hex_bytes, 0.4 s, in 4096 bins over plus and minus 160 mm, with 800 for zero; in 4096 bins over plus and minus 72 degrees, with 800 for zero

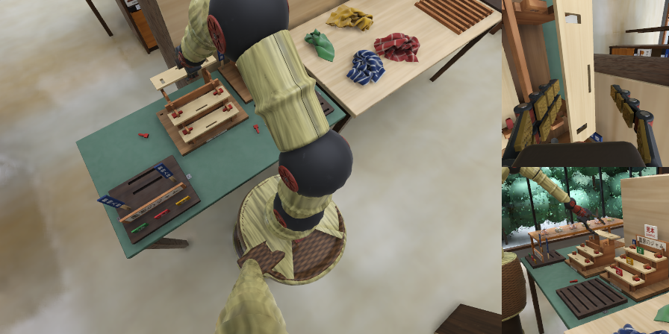R -279 667 718, -38 72 58, -41 -69 60, 80. Base. Camera 911, 0 93 36, 100 0 0

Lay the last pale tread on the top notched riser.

80D8C6926AEF8107F64C5800800800
